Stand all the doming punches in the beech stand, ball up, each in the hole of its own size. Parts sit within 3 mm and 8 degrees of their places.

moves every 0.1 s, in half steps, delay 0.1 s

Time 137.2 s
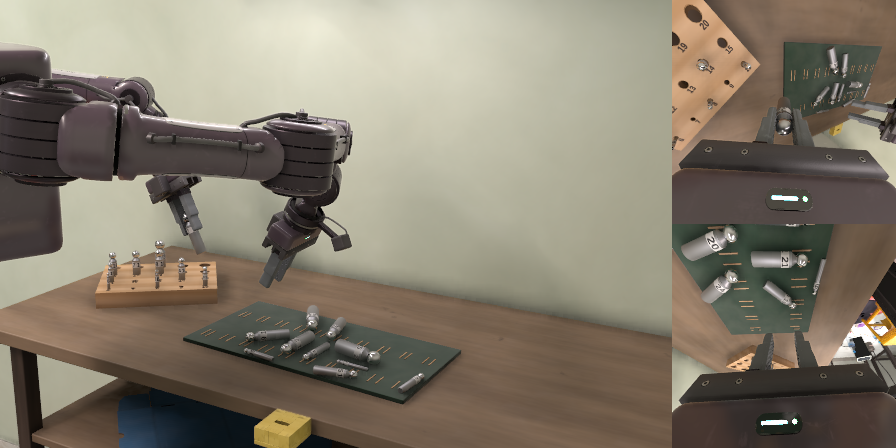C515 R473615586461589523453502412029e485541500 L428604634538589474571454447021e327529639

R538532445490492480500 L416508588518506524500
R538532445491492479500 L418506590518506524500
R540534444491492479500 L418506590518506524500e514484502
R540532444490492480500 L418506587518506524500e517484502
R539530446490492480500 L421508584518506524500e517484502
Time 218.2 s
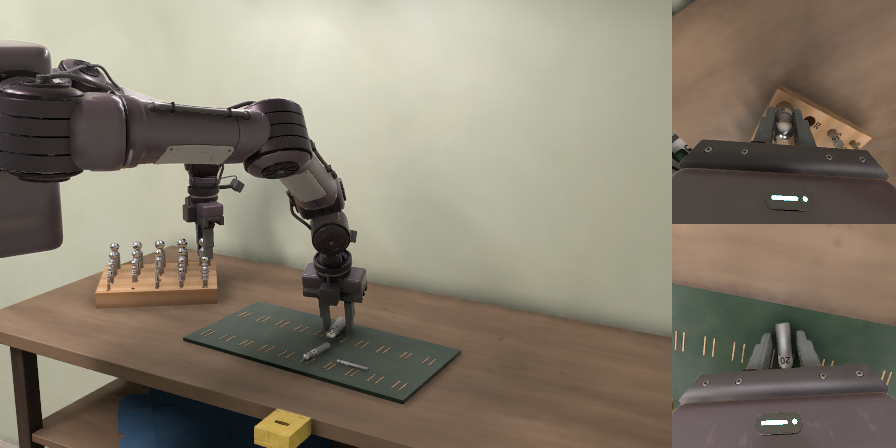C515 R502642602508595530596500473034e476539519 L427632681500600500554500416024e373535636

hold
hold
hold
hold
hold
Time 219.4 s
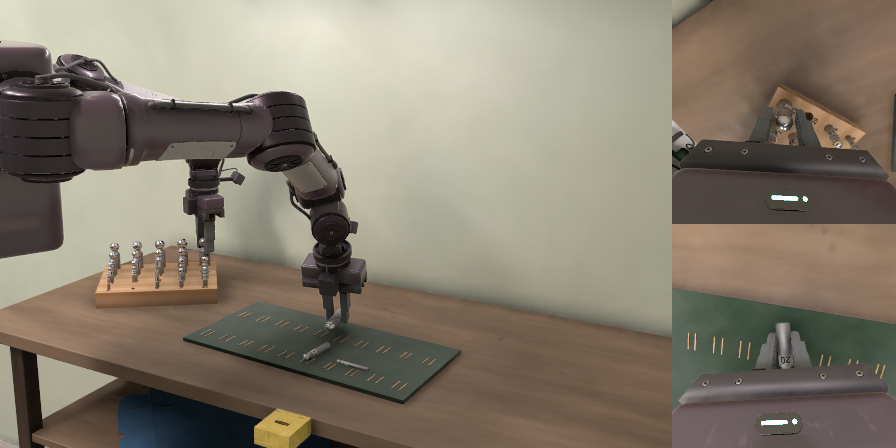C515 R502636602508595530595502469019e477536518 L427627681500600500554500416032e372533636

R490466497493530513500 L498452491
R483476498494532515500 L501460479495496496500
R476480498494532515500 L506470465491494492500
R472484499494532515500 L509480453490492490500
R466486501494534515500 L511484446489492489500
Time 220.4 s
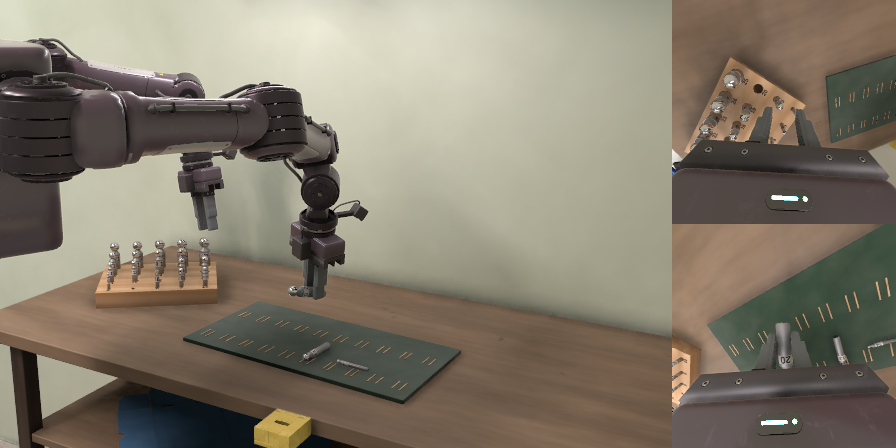C515 R490625602494598518556518420019e475534521 L433610659517598486562478424032e354526641

R464486500494532515500 L510484444486492488500
R464486500494532518500 L513484445487492487500
R464486500494532518500 L513484445487492487500
R466488501494532515500 L513484445487490487500
R466488501494532515500 L511484446487490487500
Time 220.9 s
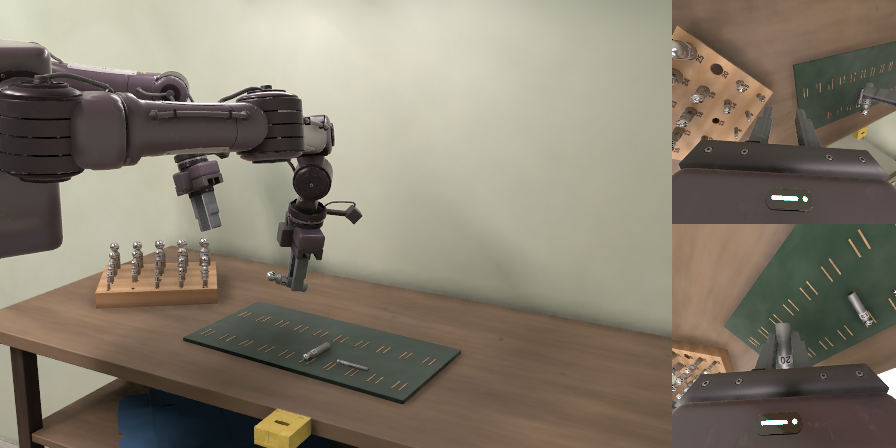C515 R481621602484597516526520405019e474535522 L437606644529593476564463433032e345529642

R466486501495534516500 L511484446487492487500e483500501
R464486500495534516500 L510484444489492489500e487502500
R464486500492532516500e510496487 L513482445489492489500e489508499
R466486501492532516500e507492489 L513484445487492487500e492508499
R464486503494532515500e509502483 L511482446487492487500
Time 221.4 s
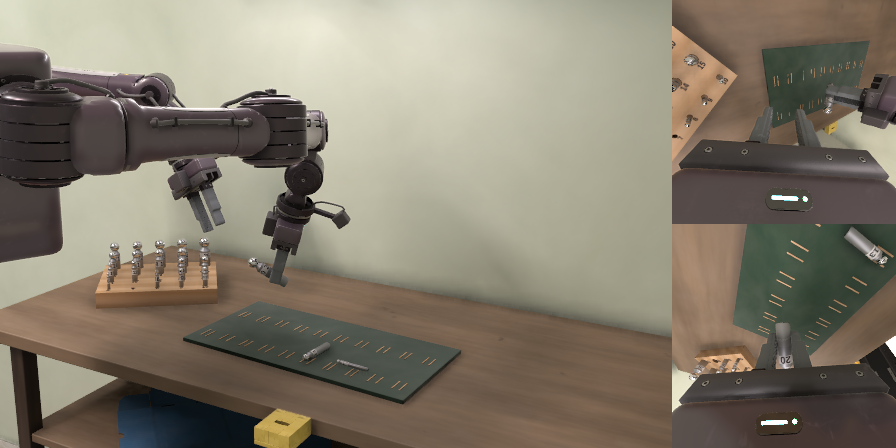C515 R472618602474595517492515401019e475537520 L441601628542586470565449444032e337530641

R464486503495532516500 L512482447487490487500
R466488501494532518500 L510486444486492488500
R468484502495532516500e516502478 L512484447487492487500
R467486503494532515500e513500475 L516494455487492487500
R468488502495530514500 L517506464489492489500
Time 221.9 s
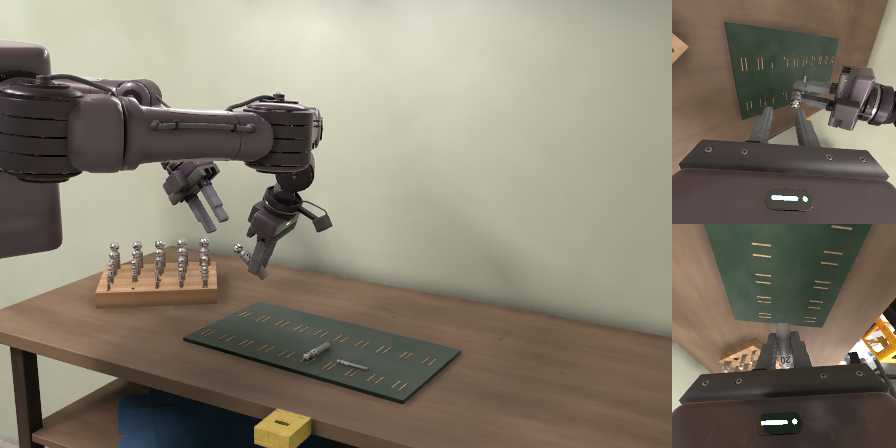C515 R463613602466592521460506409019e477538517 L445596613554576464562435456032e331533640

R476490501496522511500 L516512478491494492500
R486494501498514507500 L511512489495496494500
R491498502498506504500
hold
hold
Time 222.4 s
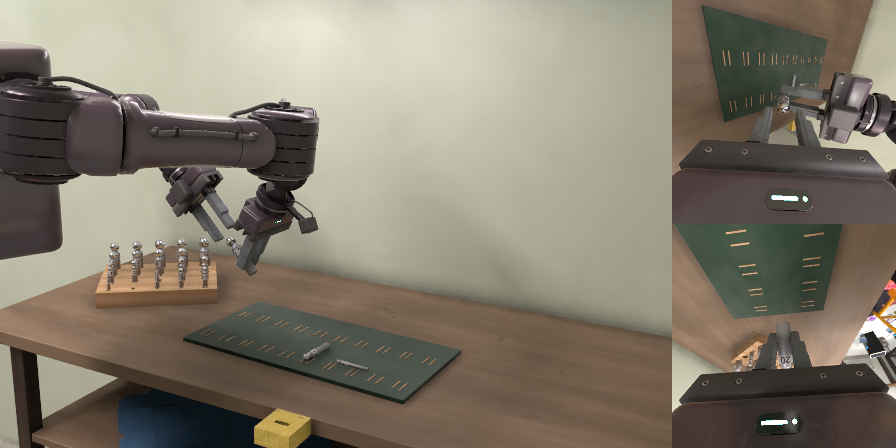C515 R459612603462589524446500416019e479540514 L449598609560571462560429462032e331536640

hold
L502508496
L511518491
L520530487
L525536483
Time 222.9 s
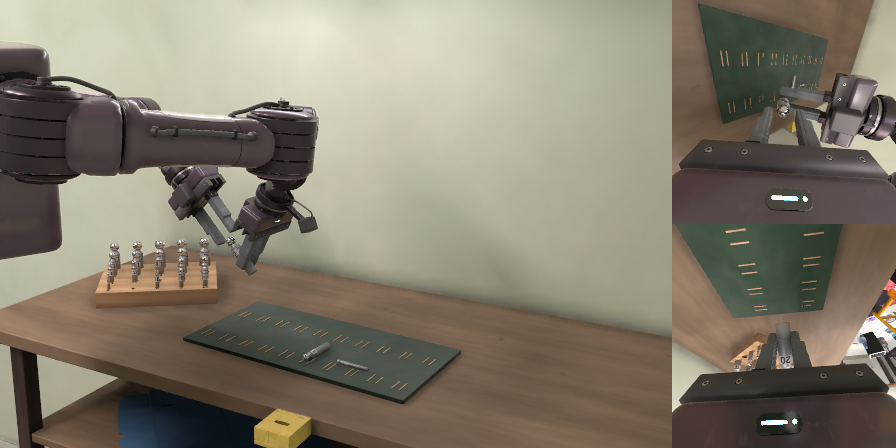C515 R459612603462590524447500415019e479540515 L451600607560571462560429462032e333537640

L521530484
L513520490
L505510496
L499504498
hold
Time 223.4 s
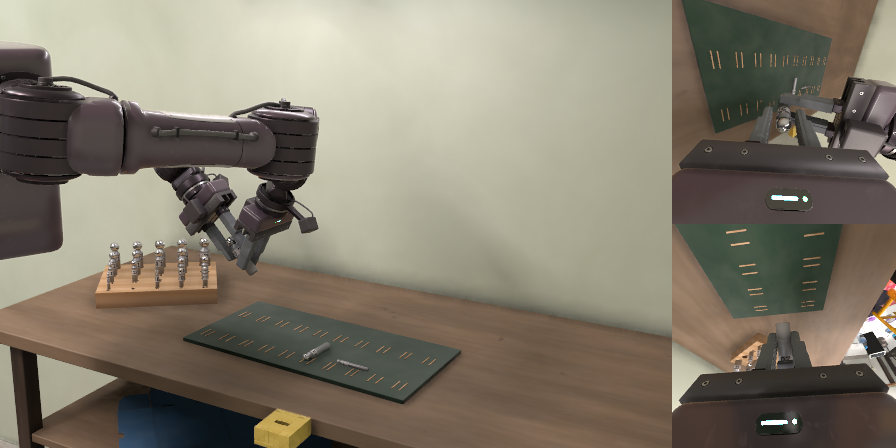C515 R459612603462590524447500415019e479540515 L456606604560571462560429462032e340540641

L496500501500500500468
hold
hold
L497502500
hold
hold
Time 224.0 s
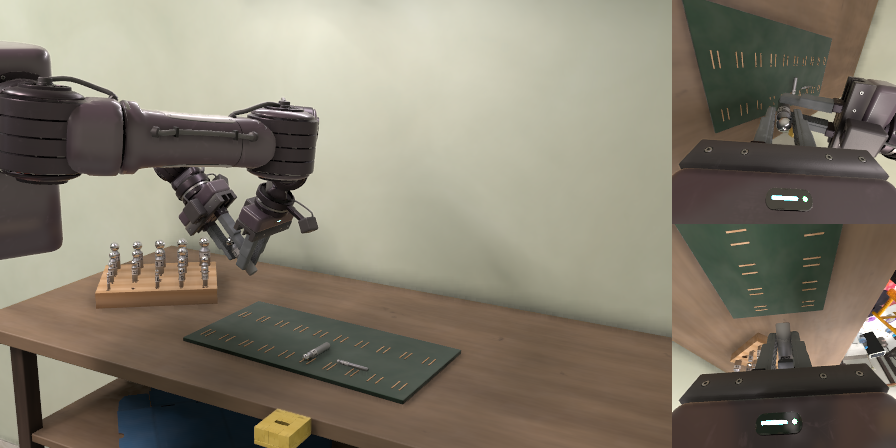C515 R459612603462590524447500415019e479540515 L456606604560571462560430462019e340540641

hold
hold
R497502500500500500510
R497502500500500500508
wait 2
L496500501499500498500
hold
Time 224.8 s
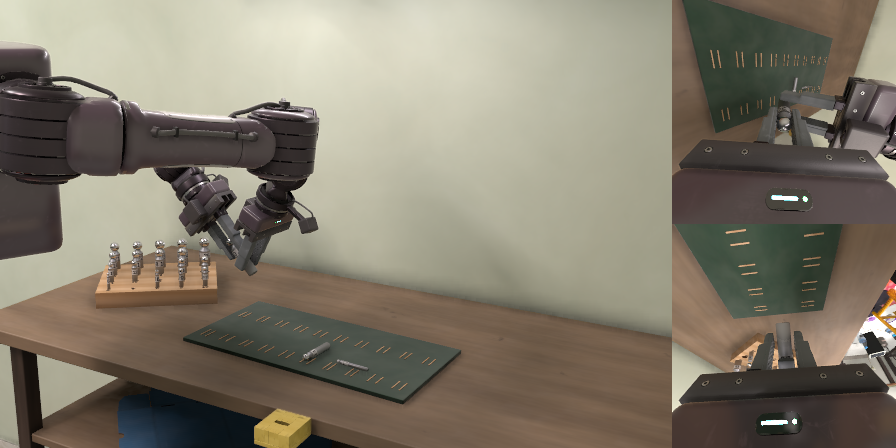C515 R459612603462589524447500415027e479540514 L456607604560571462560430462019e340540641

R497498500 L496498501
R502492499 L492494503
R506484495502498499500 L489488509
R513482487502492496500e512478483 L479484519501500502500
R519488482501484494500e509464488 L472480532505502506500
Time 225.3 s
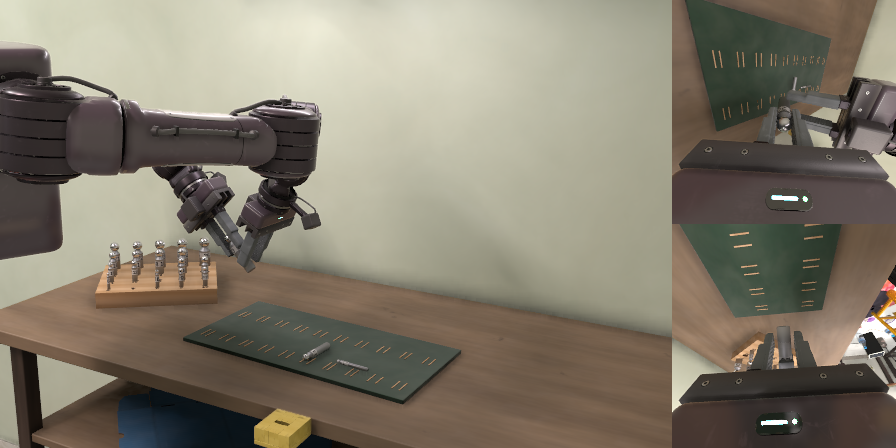C515 R460609602462590524448501415027e479539514 L454605606560571462560429462019e338539641

R522504480501474492500 L468488547509504511500
R524520479501468489500 L471498561512504516500
R526526478503464488500 L472504568514504517500
R526526478503464488500 L473506569515506519500e532476503
R524526476500464487500 L472506568516506521500e538474506
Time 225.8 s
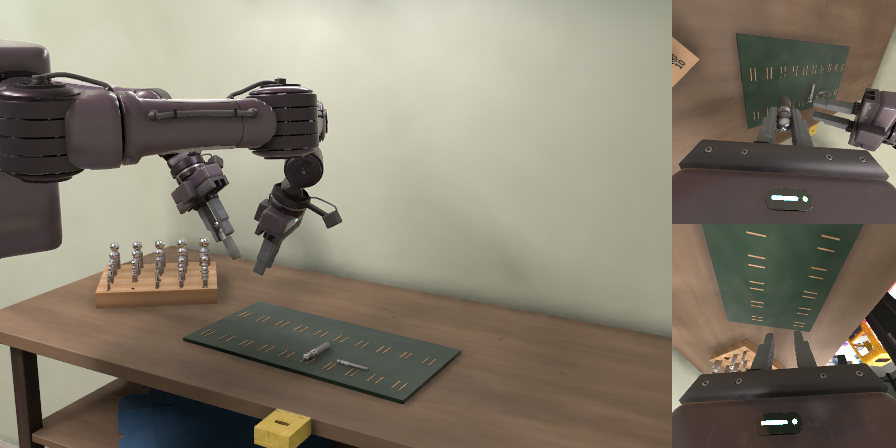C515 R468612596465593516474507404027e479532514 L447603621548581468567442454019e337535641

R524526476502464486500 L472504568516506521500e542476502
R526526478503466488500 L470504569516506521500e542478502
R526526478503466488500 L472504568515506519500e541478501
R526528478502464486500 L473506569515504519500
R526526478502464486500 L471504571516504521500
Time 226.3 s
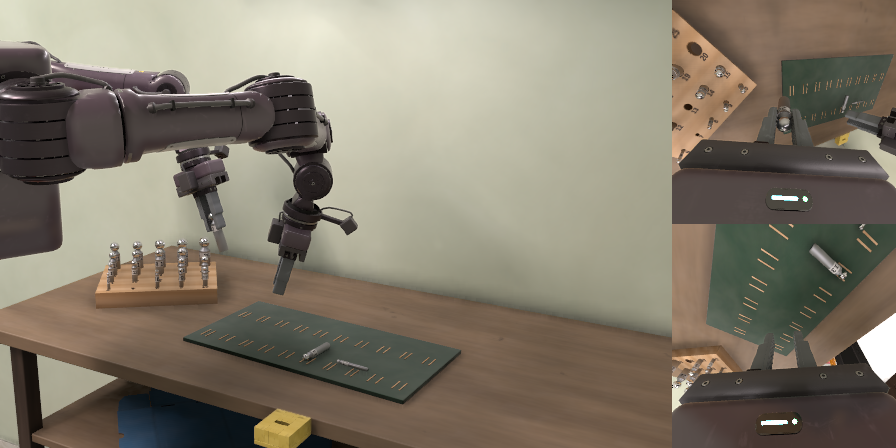C515 R475619589473596507508510401027e479531516 L440604640530593478573463443019e344528641

R527524479503464488500 L471504571516506521500
R527526476501464489500 L473504569516506521500e553474494
R528526478501466489500 L472504568515504519500e551466491
R527526479503466488500 L472504568516504518500e556464487
R526528478502464486500 L474510564516506518500e555474485
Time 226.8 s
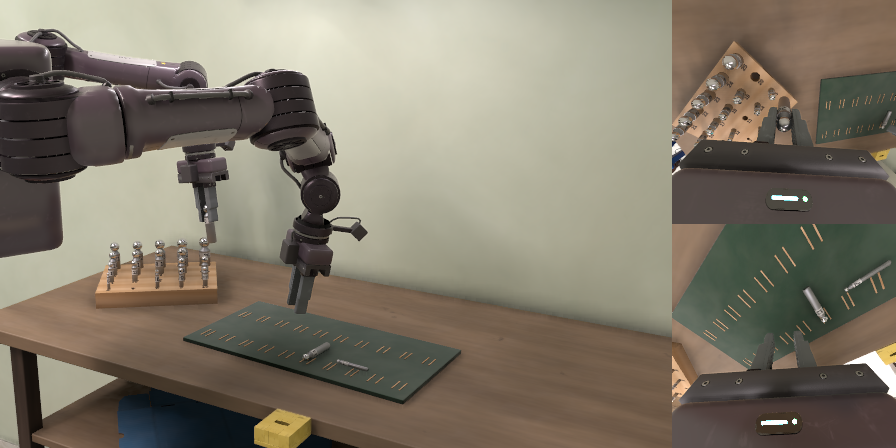C515 R484626583483598501542509410027e478529516 L433605659510599491575486435019e355522640

R527526479502464486500 L477514556512504516500e553490487
R525526480503464488500 L483530536507502509500e539508492
R522528483503466488500 L489546516504502505500e529516495
R519530485503466488500 L494556505
R517530486501468489500 L496552501
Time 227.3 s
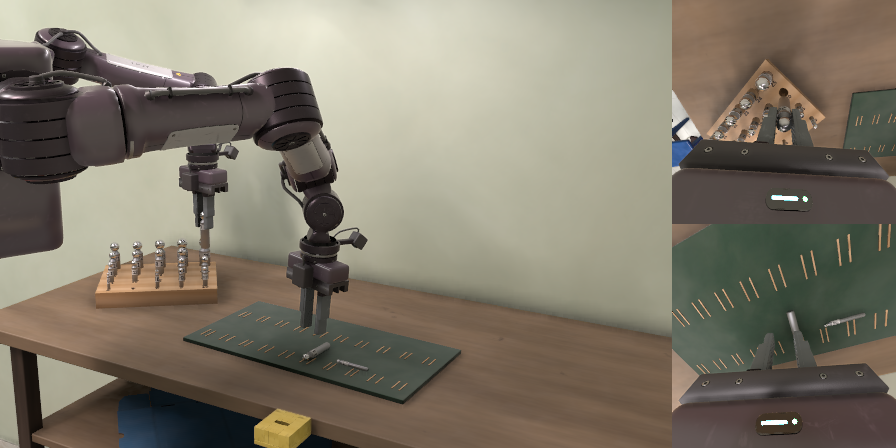C515 R491634578495600500571504430027e479528515 L429613669500600499574500433019e364521638

R511524491501476492500 L497540500
R505514496501486494500 L498526501
R500508497500494497500 L497512500
hold
R497500500
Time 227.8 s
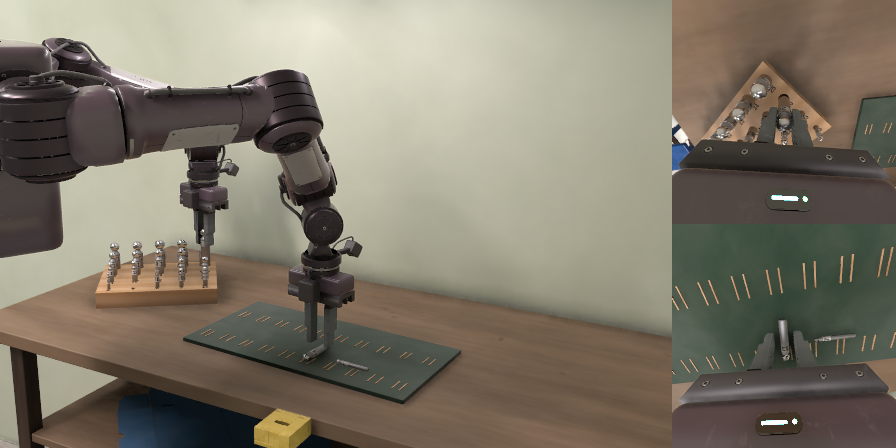C515 R494639576500600500582500442027e479529515 L429621669500600499574500432019e366525638

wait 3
L497502500
R497504500 L496508498
R497506500 L496512498
R496506501 L494512499502500499500
R496506501 L494510499
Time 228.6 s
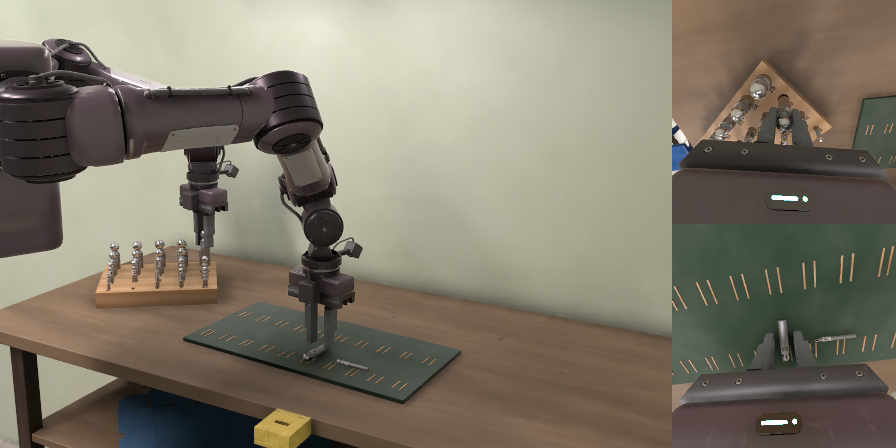C515 R494639576500600500581500442027e479530515 L429623669500600500574500433019e366526638

R497506500 L494512499
R497504500 L497512500
R497504500 L497512500
R496506501 L497510500
R496506501 L497510500
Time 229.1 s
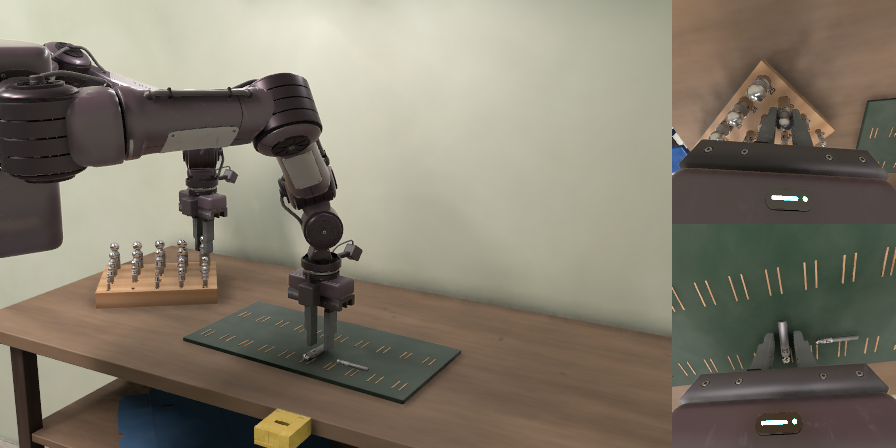C515 R494640576500600500581500442027e479530515 L429626669500600500574500433019e365528639

R498506501 L498512501
R498506501 L498512501
R497506500 L497512500
R497504500 L497512500
R497504500 L498512501
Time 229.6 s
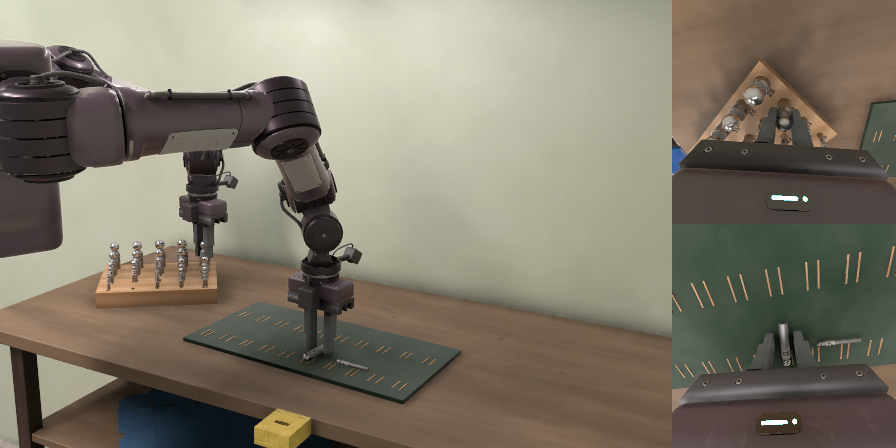C515 R494642576500600500582500442027e479532516 L429629669500600500574500432019e366529638

R497506500 L498510501
L497510500
hold
hold
R497502500500498500473 L498500501500500500510
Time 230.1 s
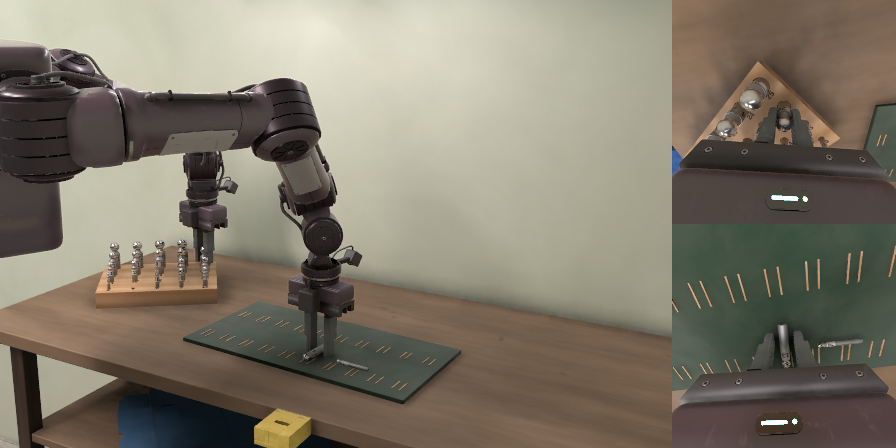C515 R494643576500600500582500442027e478532516 L429631669500600500574500433019e367531638

L498500501500500500508
hold
hold
hold
hold
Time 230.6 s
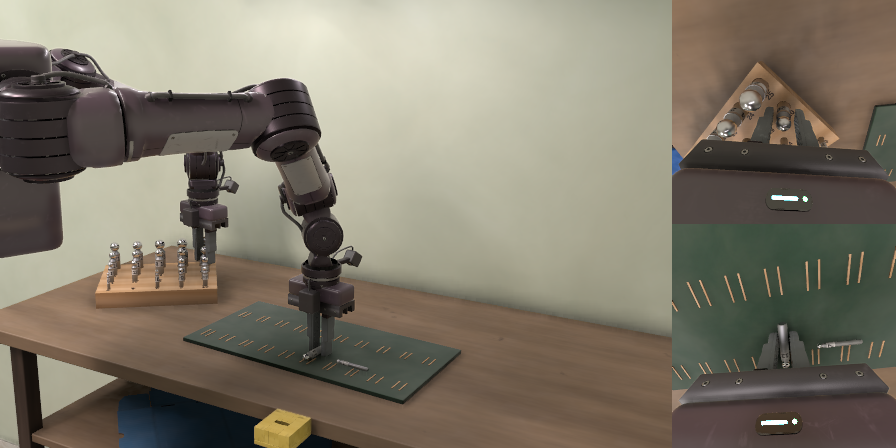C515 R494643576500600500582500443012e478532516 L429631669500600500574500432029e367531638

hold
hold
R496488501 L496494501
R496476501500502500500 L496484501
R497462500500508503500 L496468498
R494452499499514508500 L498456497
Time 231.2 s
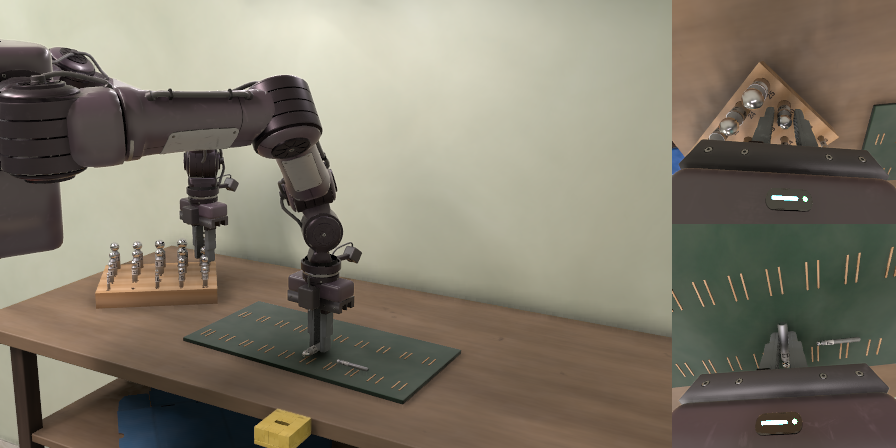C515 R494640576500600500582500442011e479531515 L429629669500600500574500433027e367530638

R491454502497522512500 L499452493498498497500
R488464504495528516500 L502458480496498495500
R479474512495530519500 L505468468493498491500
R471480518496532518500 L511476456490498487500
R466484521496532518500 L513482449489496486500
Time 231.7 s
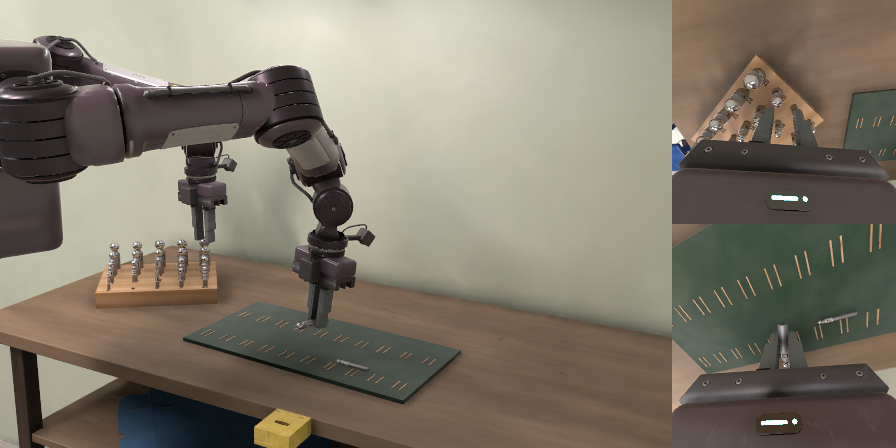C515 R492630577487599499567508426011e479528514 L430618665504600497575495434027e361524640

R466484521496532518500 L515482445488496484500
R466484521496532518500 L515482445488496484500
R464484523498532520500 L514482446488496484500
R464484523498532520500 L514482446488496484500
R464486523496532518500 L514482446486496485500
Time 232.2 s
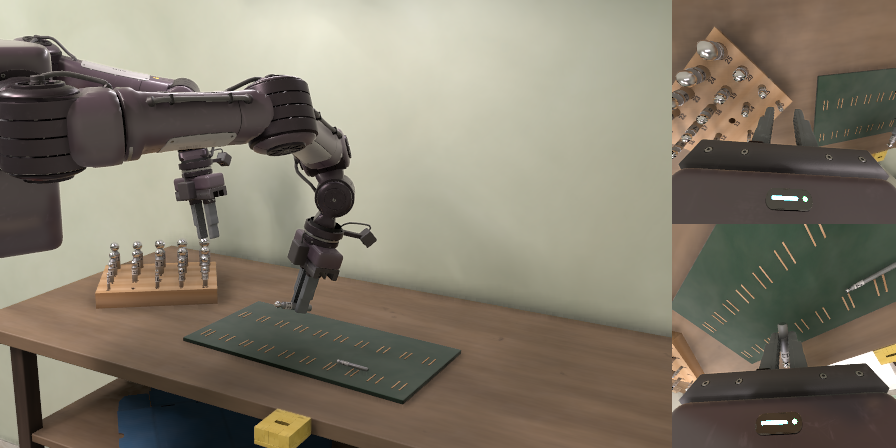C515 R483625583469595503539515409011e478531517 L435612650519597487575478438027e351525641

R466486521496530518500 L514482446486496485500
R466484524496530518500 L515482445486496483500
R466484524495532519500 L515482445488496484500
R466482524498532520500 L514482446488496484500
R467484523498532520500 L514480446488496484500
